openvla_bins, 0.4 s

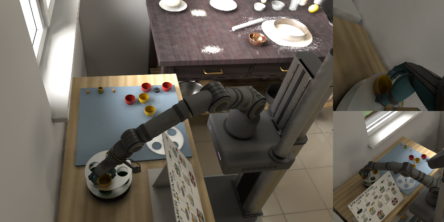R -225 247 1093, -12 61 78, -91 24 -33, 46, tips 13 10 105, 18 69 105, 3 68 106. Base. Camera 1095, 8 -69 -72

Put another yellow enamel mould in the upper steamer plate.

130 108 106 128 128 128 170 128 122 128 128 133 128 128 133 128 128 128 128
